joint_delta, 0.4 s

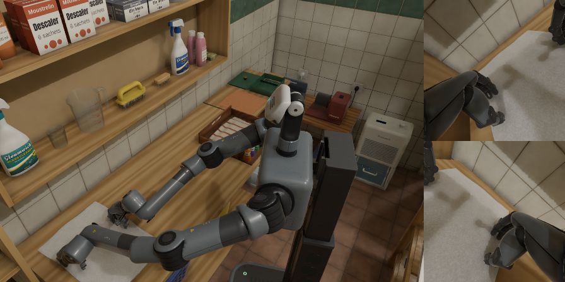R joints 73 -4 -80 40 38 -70 92, 683 111 850, 0 0 -100, 94 -35 0, 42, tips 17 18 123, 26 76 125, 6 76 124, -13 41 67. L joints 67 48 -80 51 99 -35 -10, 758 318 851, -1 0 -100, -94 35 1, 42, tips 17 -17 124, 26 -76 125, 6 -76 125, -15 -76 121. Torso joints 663. Base. Camera 102 841 1969, 18 -76 -62, -97 -23 0

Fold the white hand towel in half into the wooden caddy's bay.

R502502489500508507506501t500500500i500500500m500499500r500500501 L498497498498498504502501t500500500i500500500 B500500500
